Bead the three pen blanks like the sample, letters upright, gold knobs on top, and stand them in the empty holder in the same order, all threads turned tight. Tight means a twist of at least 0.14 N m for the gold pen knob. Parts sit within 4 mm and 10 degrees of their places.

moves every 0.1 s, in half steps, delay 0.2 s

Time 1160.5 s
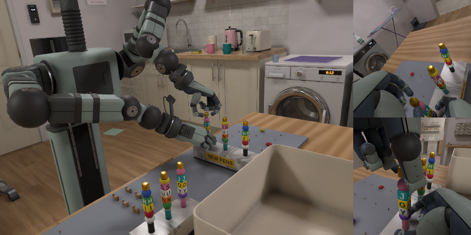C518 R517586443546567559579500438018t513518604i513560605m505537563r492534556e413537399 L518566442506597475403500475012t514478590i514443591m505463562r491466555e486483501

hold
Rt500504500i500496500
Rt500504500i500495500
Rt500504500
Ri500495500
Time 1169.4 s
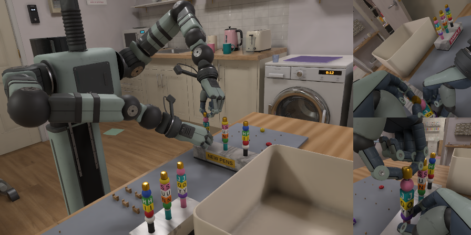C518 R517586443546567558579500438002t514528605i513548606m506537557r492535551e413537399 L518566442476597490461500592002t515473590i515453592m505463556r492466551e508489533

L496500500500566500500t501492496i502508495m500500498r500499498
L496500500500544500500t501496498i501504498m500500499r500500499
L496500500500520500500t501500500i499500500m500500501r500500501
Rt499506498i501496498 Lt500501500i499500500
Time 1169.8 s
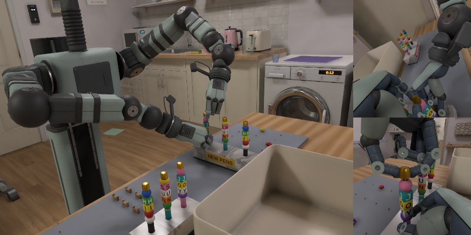C518 R517586443546567559579500438002t514528605i513548606m506537557r492535551e413537399 L518566442474597503514501599002t515473590i516453592m505463554r492465548e511494528

Rt499507498i501495498m500500499r500500499 Li500499500
Rt499506498i501496498 Lt500502500i500499500
Ri500495498 Lt500502500i500498500
Rt500507498i501494498m500500499r500500499 Lt499505500i499494500m500500501
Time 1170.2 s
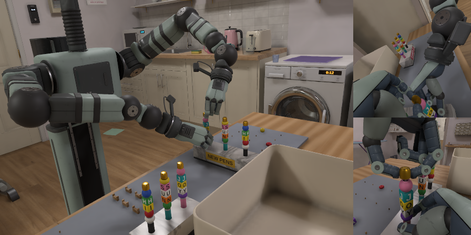C518 R517586443546567558579500438001t514528604i514548605m506537557r492535550e413537399 L518566442475597504519501598004t515474591i515452592m505463555r492466550e511495527

Rt500508498i501493498m500500498r500501498 Lt499507500i498488499m500500504r500501503
Rt499509497i501492497 Lt499507500i498489499m500500505r500501504
Rm500500498r500501498 Lt499504500i499494499m500500505r500500504
Rm500501498 Lt500501500r500500503
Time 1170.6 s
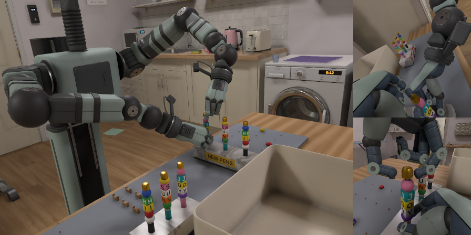C518 R517586443546567558579500438001t514529604i514547605m506537555r492536549e413537399 L518566442474597505519500598013t514479590i514443592m505464558r492466551e511495526

Lm500500502
hold
L498496501r500500501
L498494501500488500500
L498494501500466500500
L496496502502438499500
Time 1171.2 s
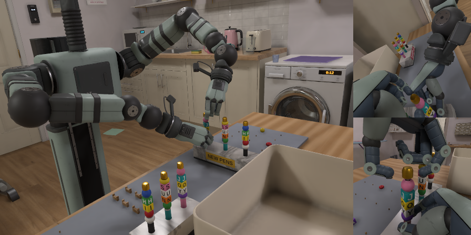C518 R517586443546567558579500438001t514529604i514547605m506538553r492536547e414537399 L518566442474597504519501598017t514481590i514440591m505464562r492467555e511495527

L497496504502412499500e491478533
L497496504502398499500
L498496505501392497500
L499498503501390497500
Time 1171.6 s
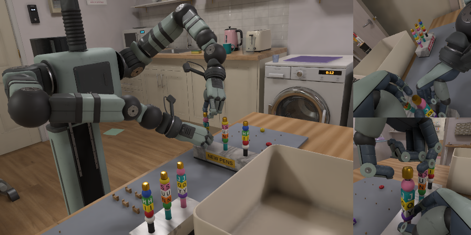C518 R517586443546567559579500438001t513529604i514547605m506538553r492536547e413537399 L518566442474596494477500597017t514481590i514440591m505464562r492467556e510491533

Rt500507498i501494498 L496498502501392497500
Rt500508497i501493497 L496500502501390497500
Rt500509497i501492497 L496500502501390497500
L494502501501400497500t500497500i500503500
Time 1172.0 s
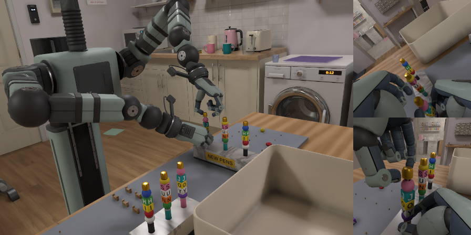C518 R517586443546567558579500438001t513529604i514547605m506538553r492536547e413537399 L519565442486597478414499552017t514481590i514440591m505464562r492467556e501483525

L494504501499422498500i500502499
L494504501500450500500t500499500i500501500
L496502502500476500500i500501500
Lt500497499i500504499m500500499r500500499
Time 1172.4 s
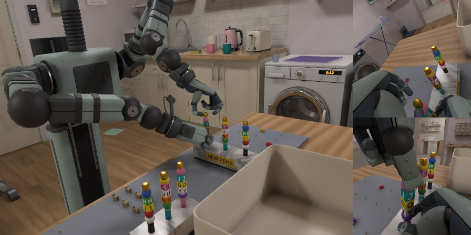C518 R517586443546567559579500438001t514529604i513548605m506538553r492536547e414537399 L519566442504596474401500484015t514480591i514442591m505464562r492467556e487482504

Lt500493497i501508497m500500497r500500497
Lt500499500i500500501m500500501r500499500
R496498497t500504499i501496499 Lt500500501i500500501m500500501r500500501
R494498496t500499500i500499500 Lt500502501i499496502
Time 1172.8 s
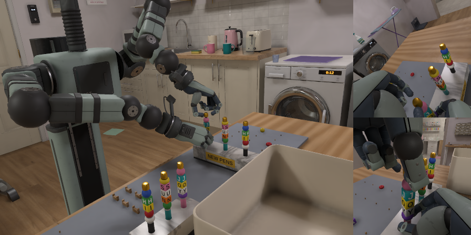C518 R517586443546567559579500438001t514529604i513548605m506538553r492536547e414537399 L519566442507596474403500474011t514477590i515445590m505464561r492466555e485483501

R493498495i500501500 Lm500500501
hold
Rt499500500i500500499
Rt500499500i500501500
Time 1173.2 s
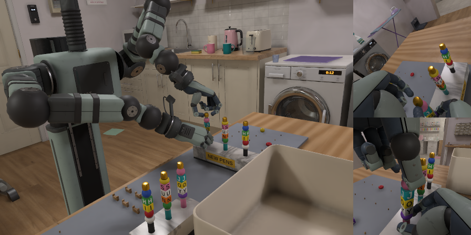C518 R517586442546567558579500438003t514528604i513549605m506538553r492536547e413537399 L519566442507596474403500474011t514478590i514444591m505464562r492466555e485483500

Rt499504499i501496499m500498509r500498508
Rt499509498i501492498m500498507r500498506
Rt499510497i501491497m500499503r500499502
Rm500500497
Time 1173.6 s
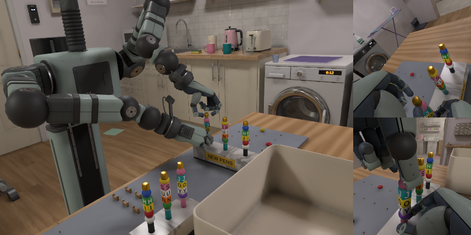C518 R516586442546567558579500438004t514527604i513550605m506537554r492536548e413537399 L518566442507596474403500474012t514478590i514443592m505464563r492466555e485483500

Rm500500497
Rt501508498m500500497r500500498
Rt501505499i501495499r500500498
Rt501503499i501497499m500501499r500501498
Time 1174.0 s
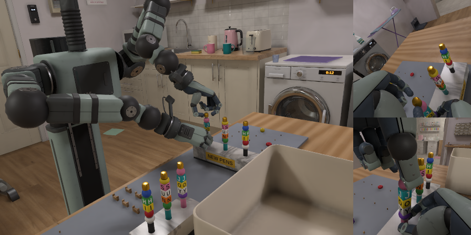C518 R516586442546567559579500438001t513529604i513549605m506536557r492535551e413537399 L518566442507596474403500474012t514478590i514443592m505464563r492466555e485483500

Rr500501500
Ri500496499m500500501r500500501 L498498501
L499500498
L498500496t501497500i501503500
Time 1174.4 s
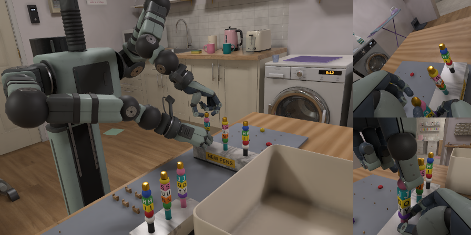C518 R516586442546567559579500438002t513528604i514549605m506537555r492535549e413537399 L518566442507596474403500474012t514478590i514443592m505464563r492466555e485483500

Lt501496500i501505500
hold
Lt500497500i500505500
Li500505500
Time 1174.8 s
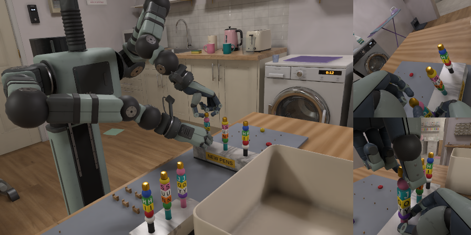C518 R517586442546567559579500438002t513528604i513549605m506537556r492535550e413537399 L518566441507596474403500474009t515476590i515445592m505464563r492466555e485483500

L499498503t500498500i500505500
Lt500498500i501505500
Lt500500499i500502499
Lt500497498i501504497m500500498r500500498
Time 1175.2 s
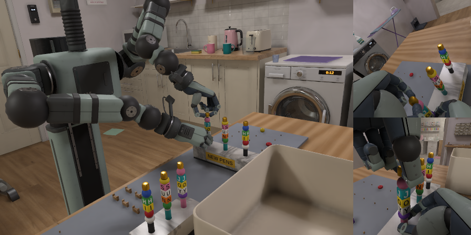C518 R517586442546567559579500438002t513528604i513549605m506537556r492535550e413537399 L518566441507596474403500474003t515473590i515451592m505464563r492466555e485483500

Lt501493496i502507495m500500497
Lt501491496i502508495r500500497
Lt501490496i501509496m500500497
L498498501500512500500m500500497r500500498e513504509
L498496501500532500500r500500498
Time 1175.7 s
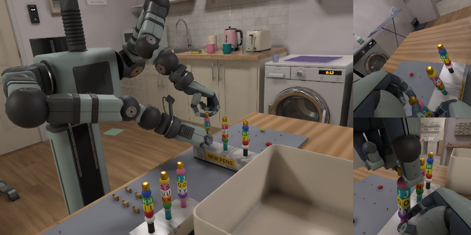C518 R517586442546567559579500438002t514528604i513549605m506537556r492535550e413537399 L518566441507596474403500474002t515472589i517453591m505464560r492466553e485483500

L501496502500554500500m500500497r500500498
L501496502500574500500r500500498
L501498502501586502500
L501498502499588503500m500500498r500500498
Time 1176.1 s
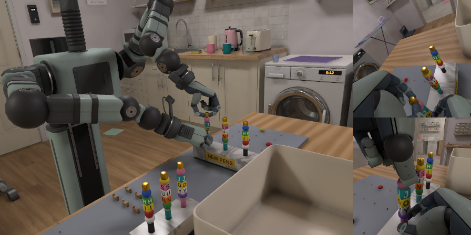C518 R516586442546567559579500438002t514528604i513549605m506537556r492535550e413537399 L518566441501597474400500496001t514472590i515453591m505464557r492466551e489482506

L500498500498590501500
Rt500505499 L499498498498590501500
Ri501495498 L498498496498590501500m500499499r500499499
L498498496498590501500
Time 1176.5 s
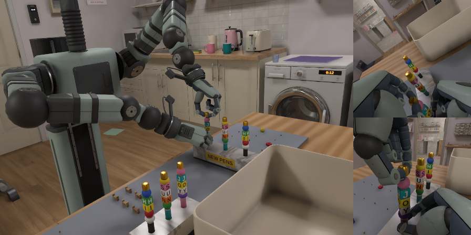C518 R517586442546567558579500438002t514528604i513549605m506537556r492535550e413537399 L518566441486597479417500556001t514472590i515453591m505464554r492466549e502484525

L497498499500590500500
Rt500506499 L496498500500590500500
Rr500500499 L496498500498582501500t502491496m500499499r500499499
Rm500501499 L497498499498568501500
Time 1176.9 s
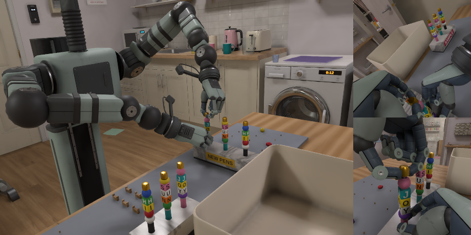C518 R517586442546567558579500438002t514528604i513548605m506537556r492535550e413537399 L518566441475597492469500595002t514472590i515453592m505463553r492465548e509491532

Rt500507498i501495499r500501499 L497498499500544500500t501495498i501504498
L496498500502520499500t499500500i500501500m500501501r500501501
Lt499501500i500499500m500501501r500501501
Ri501493498m500500499r500500499
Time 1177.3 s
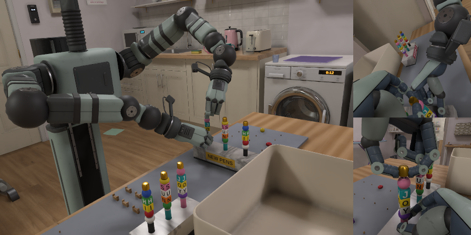C518 R517586442546567559579500438002t514528605i514548605m506537555r492535549e413537399 L518566441475597504517501598002t515472590i515453592m505462553r492465547e511495526

Rt500507498 Lt500501499i500499499
L498500501
Ri501493497m500500499 Lt499505500i499495499
Rt500508497 Lt499509500i499489500m500501504r500501504
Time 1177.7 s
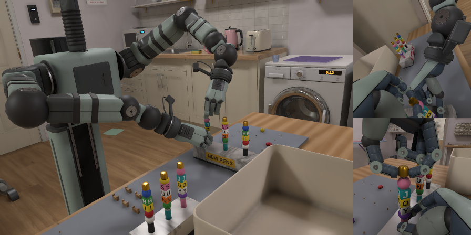C518 R517586442546567558579500438002t514528605i514549605m506538554r492536548e413537399 L518566441475597505520500598005t515474590i515451592m505463553r492466548e511495526

Ri501492497r500501499 Lt499510501m500501506r500501505
Lt500504500m500501506r500501505
Rm500500499 Lt500499500m500500505r500500504
hold
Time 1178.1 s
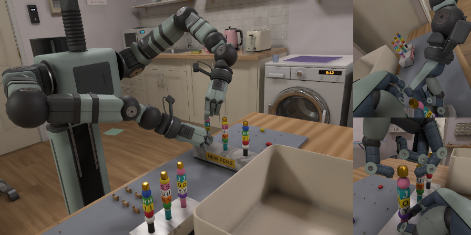C518 R517586442546567559579500438002t514529604i513549605m506538554r492536548e413537399 L518566441475597505520500598016t514482590i514442591m505464557r492466551e511495526

hold
Rt501509497 Lm500500501
L499496503500488500500r500500501
L499494503500466500500e503496525
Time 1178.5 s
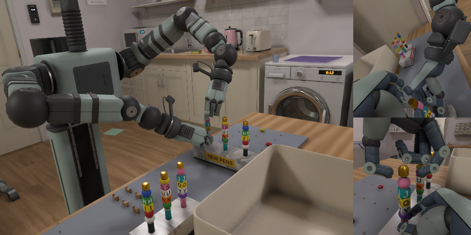C518 R517586442546567558579500438002t514529604i513549605m506538553r492536547e413537399 L518566441475597505520500598017t514481590i514440591m505464561r492466555e511495526

L499494503500438500500
L500494504500412500500
L498496505499396498500
L497498504501392497500
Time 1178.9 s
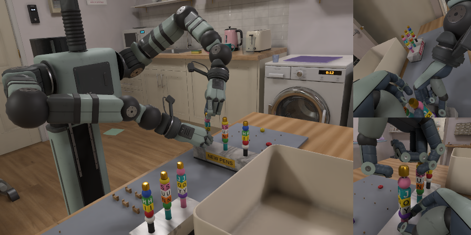C518 R517586442546567559579500438001t514529604i513549605m506538553r492536547e413537399 L518566441474597499495500600017t514481590i514440591m505464562r492467556e511494531

L497498504501390497500
L496498502501390497500
L496500502501390497500
L496500502499390498500
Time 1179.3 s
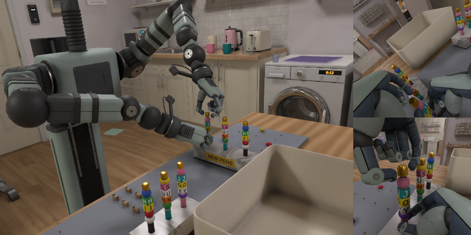C518 R517586442546567558579500438001t514529604i513549605m506538553r492536547e413537399 L518565441482597481426500568017t514481590i514440591m505464562r492467556e504485529

L495502503500402500500t501497500i500503500
L495504503502422499500t500498500
L496504502502448499500t500499500i500501500e473524440
Li500501500
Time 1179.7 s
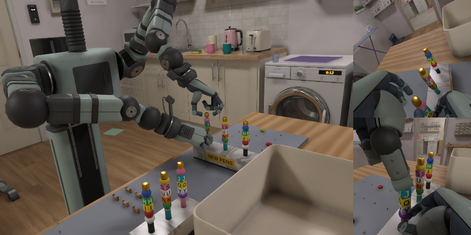C518 R516586442546567559579500438001t514529604i513549605m506538553r492536547e413537399 L518566442500596473400500497016t514481590i514440591m505464562r492466556e489481508

L499502503500494500500t501496499i501505498m500500499r500500498
Lt500499500i500501500m500500501r500499500
Lt500497499i500503499m500499500r500500499
Lt500499501i500501501r500500501
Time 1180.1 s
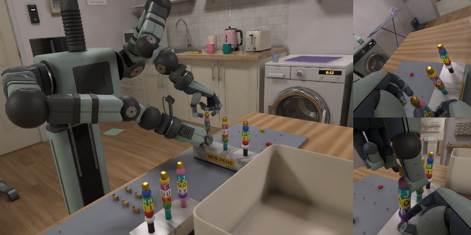C518 R517586442546567559579500438001t514529604i513549605m506538553r492536547e413537399 L518566442507597475403500474013t514479590i514443591m505464562r492466555e486484500

L500498500t500497501i500504501
Lt500497501i500504501
Ri502491497 Lt500496500i500505500m500500501
L501498502500512500500t500498500i500505500
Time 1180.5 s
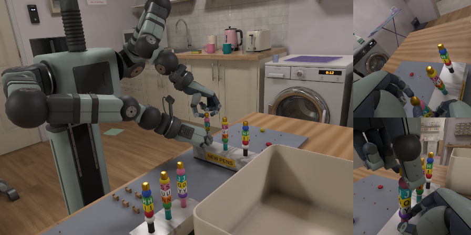C518 R516586442546567559579500438001t514529604i513549605m506538553r492536547e413537399 L518566441507597475403500474009t514476590i515446591m505463562r492466555e486484500

L501498502500532500500t500502500i500505500
L501498502500554500500i501505500
L501498502498574501500t501499499i501502499
L501498502498586501500t501493497i501503497m500500498r500500498
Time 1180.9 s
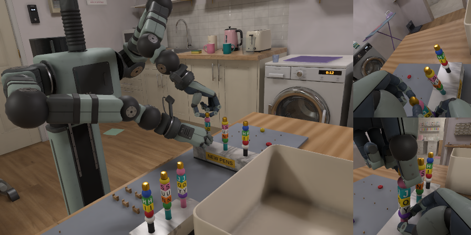C518 R516586442546567559579500438001t514529604i514549605m506538553r492536547e413537399 L519566441504597475401500485005t514474591i515451592m506463563r492466556e488483503

L500498500498590501500t501489495i501506495m500500497
L499498498498590501500i501507495r500500497
L499498498498590501500t501490496i502509496m500500497
L499496498500590500500m500500497r500500498
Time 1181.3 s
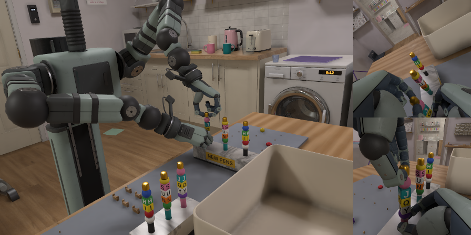C518 R517586442546567558579500438001t514529604i514549605m506538553r492536547e413537399 L518566441489597477409500542003t515473590i516453591m506463561r492466554e499482521

L499496498500590500500r500500498
L496496497498590501500m500500497r500500498
L496498497498590501500
L496498497498582501500i497508494m500500498r500500498
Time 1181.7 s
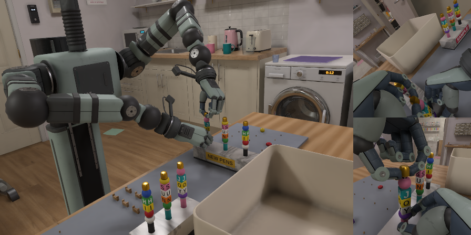C518 R517586442546567558579500438002t514529604i514548605m506538553r492536547e413537399 L518566441477597488454500589001t514472590i520454592m506463558r492466552e508489532

L496498500500566500500m500500498r500500498
L494498501500544500500t501496498i498506496m500500499r500500499
L496500500500520500500t500499500i504501500m500500501r500500501
Lt499500500i505500501
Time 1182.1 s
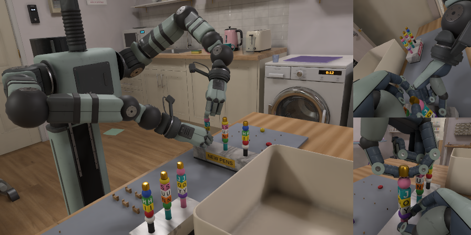C518 R517586442546567558579500438002t514529604i514548605m506538553r492536547e413537399 L518566441474597502511500599001t514472590i516453591m506463555r492466549e511495528

Lt500500499i503499500
Lt500501500
Li500498500
Lt500506502i498492500m500500503r500500503
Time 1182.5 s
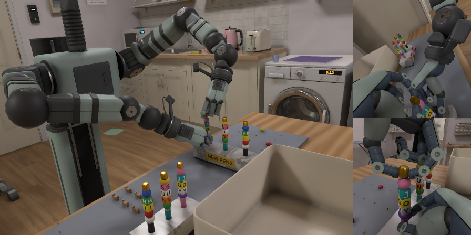C518 R516586442546567558579500438002t514529604i514548605m506538553r492536547e413537399 L518566441475597505520500598003t513474590i521452592m506463556r492466550e511496526

Lt500509500i495488499m500500505r500500504
Lt500510500r500500504
Lt500505500i496494500m500500504
Lt501500500
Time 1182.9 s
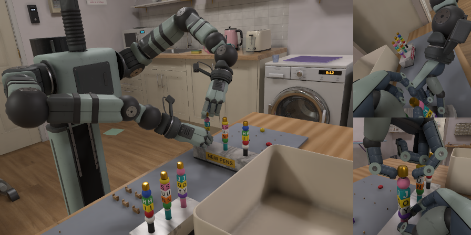C518 R517586442546567559579500438002t514529604i514548605m506538553r492536547e413537399 L518567441475597505519500598012t513478591i519446592m506463558r492466553e511496526

Lt500497500i498500500r500500501
hold
L497496504
L497494504500488500500
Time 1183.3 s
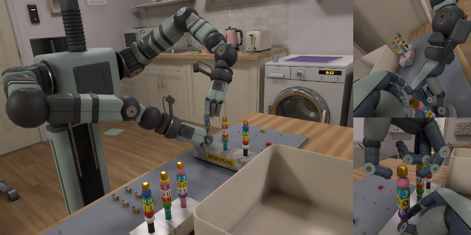C518 R517586442546567559579500438002t514529604i514548605m506538553r492536547e413537399 L518567441475597505519500598018t514482591i514440592m506463562r492466555e511496526

L499494503500466500500
L499494503500438500500e499488534
L499496503502412499500
L498496505502396499500
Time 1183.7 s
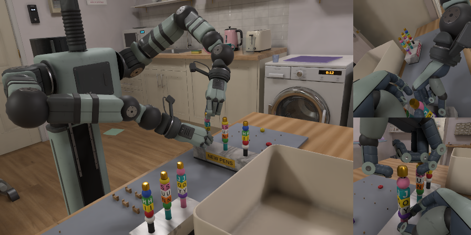C518 R517586442546567559579500438002t514529604i514548605m506538553r492536547e413537399 L518566441474597500502500600017t514481591i514440591m506463562r492466555e511494528

L497498504501392497500
Rt502509498 L497498504501392497500
L499498503501390497500
L499500503499390498500e434474396
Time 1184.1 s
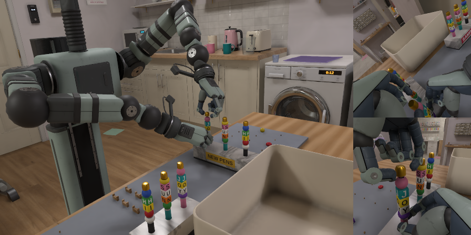C518 R517586442546567558579500438002t514529604i514548605m506538553r492536547e413537399 L518566441480597483433499574017t514481591i514440591m506463562r492466555e507487532

L496500502499390498500
L495502503501400497500t500498500i500503500
L494504501502422499500t500499500i500502500
L495506503500450500500t501496499i501505499m500500498r500500498
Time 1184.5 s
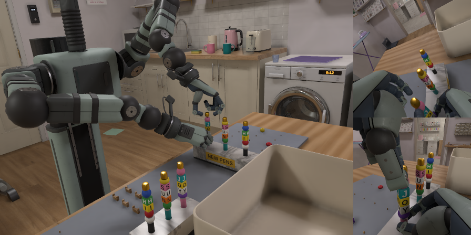C518 R517586442546567559579500438002t515529605i514548605m506538553r492536547e413537399 L519565442499596473400500505017t514481591i514440591m506463562r492466555e493481513

L497502504500478500500t500499500i500501500m499500500r499500500
L499500503500494500500t500499499i500502499r499500500
Lt501495499i501505499m500500499r500500499
Lt500501500i500500501m500500501r500500501
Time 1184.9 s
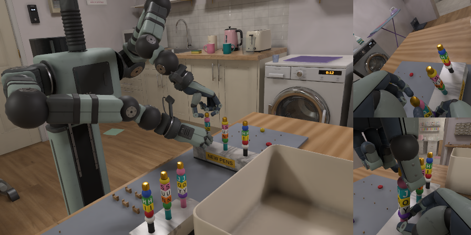C518 R516586442546567559579500438002t515529605i514548605m506538553r492536547e413537399 L518566442507596475403500474012t514478590i514444591m505463561r491466555e486484500

Lt500500501
Lt500502501i499497501r500500501
hold
hold
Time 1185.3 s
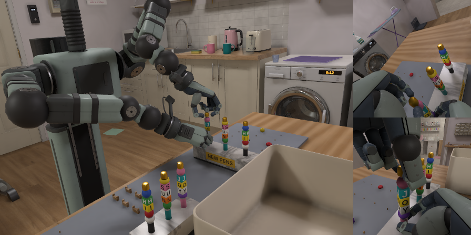C518 R516586442546567559579500438002t515529605i514548605m506538553r492536547e413537399 L518566441507596475403500474011t514478590i515444592m505463562r491466555e486484500

L499498503t500499500i500501500
L502498504t500495500i500505500
hold
L499498503500504500500i501505500
L499498503500522500500i501505500
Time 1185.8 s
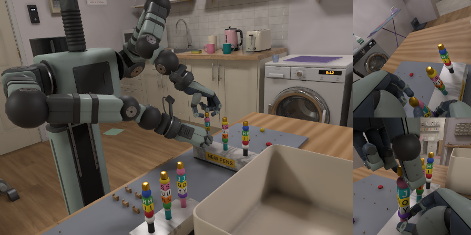C518 R516586442546567559579500438002t515529605i514548605m506538553r492536547e413537399 L519566442507596475403500474010t514477591i514445592m505463563r491466555e486484500

L499498503500542500500i501505500
L501498502500564500500t500498500i500505500
L501498502500582500500t500500499i500502499e562500583
L501498502498588501500t501496497i501505497m500500498r500500498
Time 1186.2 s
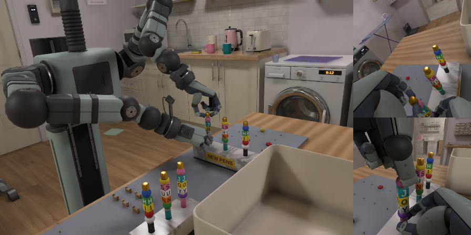C518 R516586442546567559579500438002t515529605i514548605m506538553r492536547e413537399 L519566442503597474401500490004t514473591i515450592m505463563r491466555e488482505

L500498500499588503500t501493495i502507494m500500497
L499498498499590503500t501492496i502508495r500500497
L498498496498590501500t500491496i501509496m500500497
L498496496498590501500m500500497r500500498
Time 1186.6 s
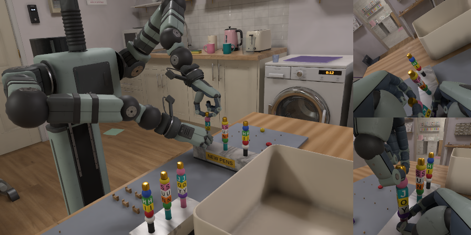C518 R517586442546567558579500438002t515528605i514548605m506538553r492536547e413537399 L518566442487597478413500549002t515473590i516452591m505463561r491466554e501483523

L499496498498590501500r500500498
L499498498498590501500t500493497i501506497m500500497r500500498
L500498500500586500500t501493498i501505498r500500498
L502498499500574500500i501505498m500500498r500499498
